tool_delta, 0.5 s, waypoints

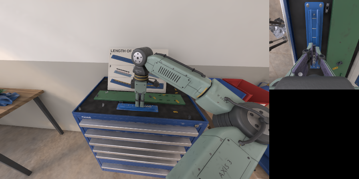R 28 326 375, -2 100 -1, 9 1 100, 6. Base. Head 1 32. Camera 362, 0 53 84, 100 0 0

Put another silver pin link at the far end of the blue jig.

R500500493500500500512
